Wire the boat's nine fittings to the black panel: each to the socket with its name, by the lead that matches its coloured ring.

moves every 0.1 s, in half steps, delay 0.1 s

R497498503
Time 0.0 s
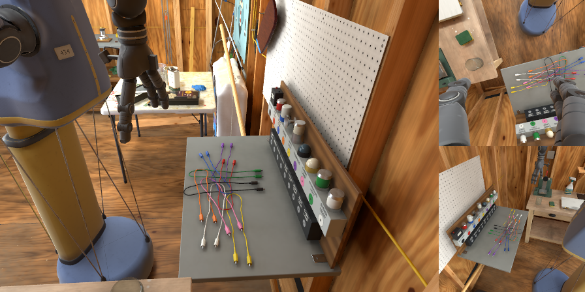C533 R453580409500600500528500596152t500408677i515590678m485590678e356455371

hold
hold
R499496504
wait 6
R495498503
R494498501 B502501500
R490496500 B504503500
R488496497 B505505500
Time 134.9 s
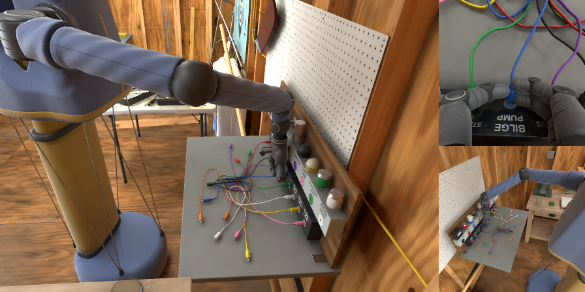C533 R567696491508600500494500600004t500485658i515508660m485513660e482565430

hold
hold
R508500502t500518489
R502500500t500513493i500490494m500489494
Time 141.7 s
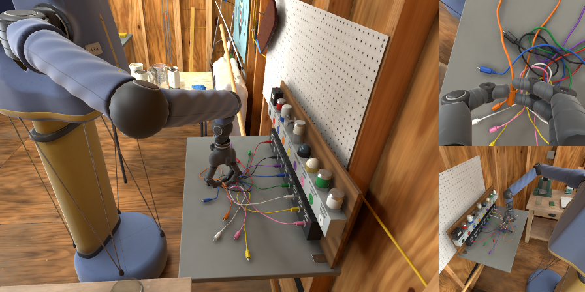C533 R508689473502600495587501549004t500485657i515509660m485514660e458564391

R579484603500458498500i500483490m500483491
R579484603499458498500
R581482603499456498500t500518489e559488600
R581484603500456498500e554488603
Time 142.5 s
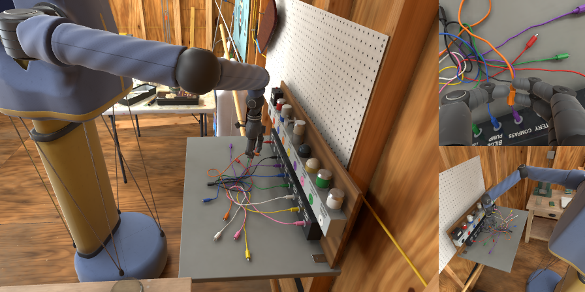C533 R544684518505600497538501593004t500485657i515509660m485514660e485558437

R538538601501454496500
R522554579501464496500
R521548550501476496500
R527534525500486498500
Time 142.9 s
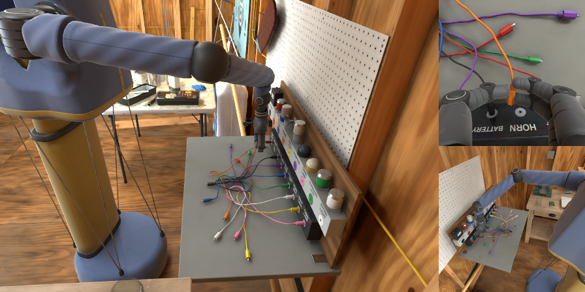C533 R554691539506600499506500600004t500485657i515509660m485514660e491561459

R531516507
R520504501
Ri500484490m500484491
R498498501t500514492i500487492m500487493
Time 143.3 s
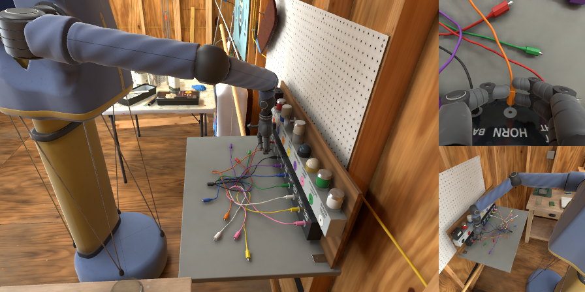C533 R560696542506600500499500600004t500485657i515509660m485514660e492565467

Rt500513493i500487493
R498498501500500498500
R504498501500496498500
R510500500500492498500
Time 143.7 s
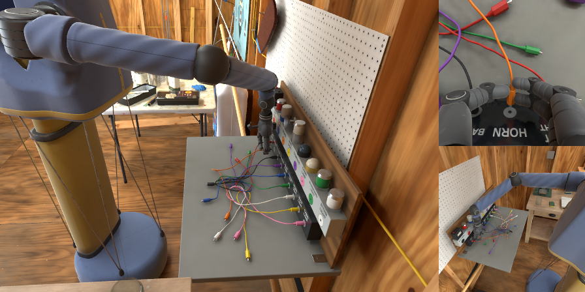C533 R560696542507600500499500600004t500485658i515509661m485514660e491565466

R515500499499492498500
R515500499498494500500
R516498502500496500500
R516496502
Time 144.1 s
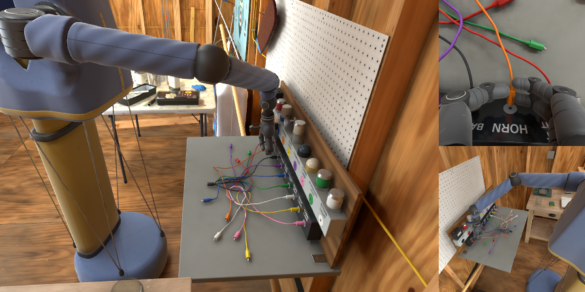C533 R563696542508600500494500600004t500485658i515509661m485514660e492565468

R520496501t500515491i500486491m500486492
R522498501t500517489i500484490m500485491
R520496503t500519488i500483489m500483490
R518496502
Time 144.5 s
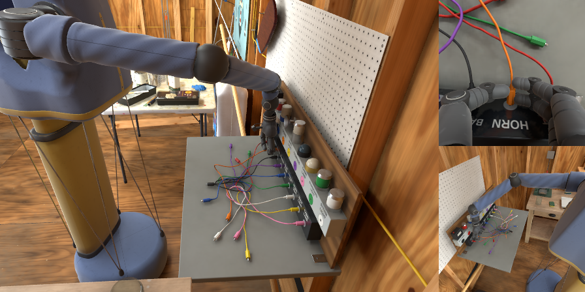C533 R565696542508600501493500600004t500485658i515509661m485514660e492565469

hold
R514498501
hold
R510498502t500516491i500487492m500486493
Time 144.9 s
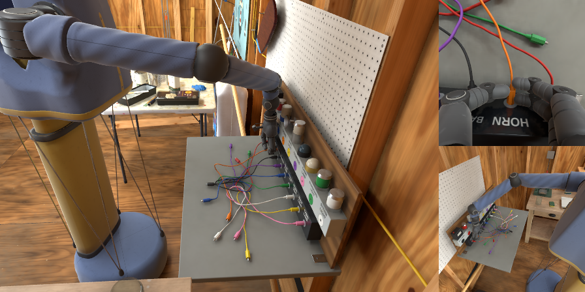C533 R566696542508600501493500600004t500485657i515509660m485514660e492565470

R502498500t500506496i500498496m500495496
Rt500496500i500508499m500504499
R501498502t500493501i500511500m500506500
Rt500493502i500511501m500506501
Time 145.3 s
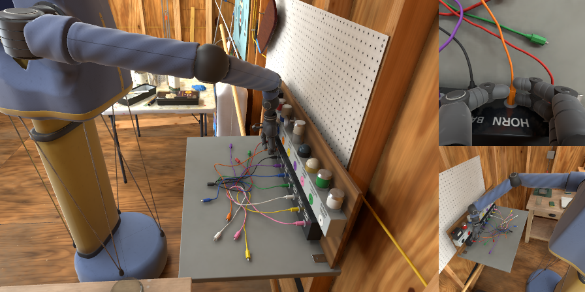C533 R566696542508600501493500600007t500484657i515511659m485515660e492565469

Rt500494502i500507501m500505501
Rt500498500i500502500
R496494501t500501500
R492480500500498500500i500499500m500499500
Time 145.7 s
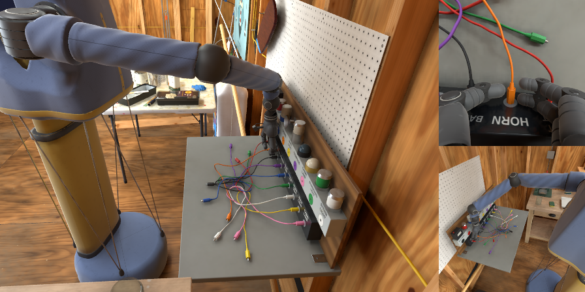C533 R566696542508600501493500600022t500477659i515521660m485521660e492565469

R487462501500496500500t500500501i500500499m500499500e504472493
R474462506500474500500t500499500i500501500
R460474513500446500500i500501500
R455490518500428502500
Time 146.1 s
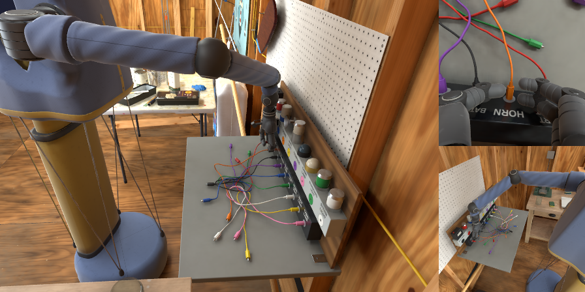C533 R563690542508600501484500599020t500478659i515521660m485521660e492559466

R452506522498420501500
R451514523500416500500e503472513
R454514522500416500500
R454512520500420502500
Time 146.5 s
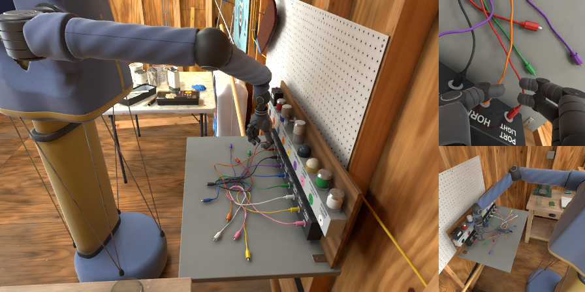C533 R553691547505600505432500573021t500477659i515521660m485521660e492552466

R457512519498426501500
R465510517500440500500
R476506513500458500500
R486502505500478500500
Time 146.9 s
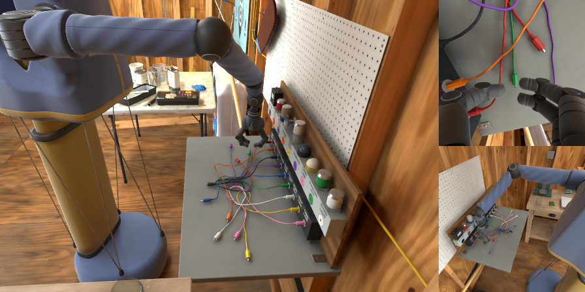C533 R544694550502600506404500526021t500477659i515521660m485521660e493547470

R493500503500492500500
R498498501
hold
hold
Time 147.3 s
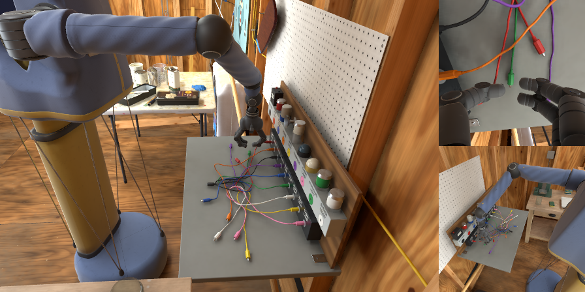C533 R543695551501600506401500516021t500477659i515521660m485521660e493546472

hold
R499522494
R499542487e499556487
R498546489e499564487
R500536492498502500500
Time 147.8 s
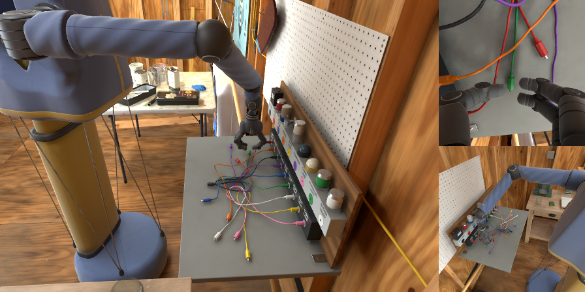C533 R543699550501600506401500516021t500477659i515521660m485521660e493551470

R498528500
R497524503
R498514501
hold
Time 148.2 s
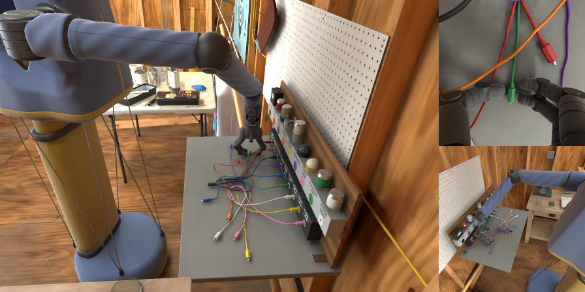C533 R543707549501600505401500517021t500477659i515521660m485521660e493558471

Rt500501500
hold
Rt500505500i500496501m500495500
R496500501t500505500i500495500
Rm500495500
